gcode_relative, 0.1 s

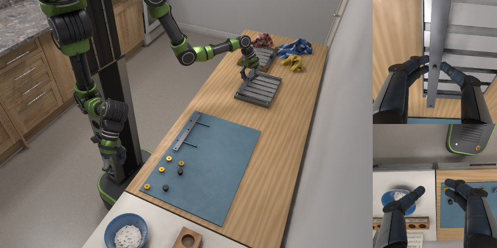R 343 -363 1035, 0 0 -100, -23 97 0, 39, tips 0 -28 145, 12 27 147, -12 27 147. L 439 633 919, -1 0 -100, 99 13 -1, 19, tips 0 18 145, 12 -18 146, -12 -18 146. Base. Camera 956 -752 1904, -42 59 -69, 82 58 0

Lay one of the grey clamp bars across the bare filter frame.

T2 G91 G1 X-3.4 Y-1.2 Z-1.0 A-0.3 B0.5 C-0.5 S3.9
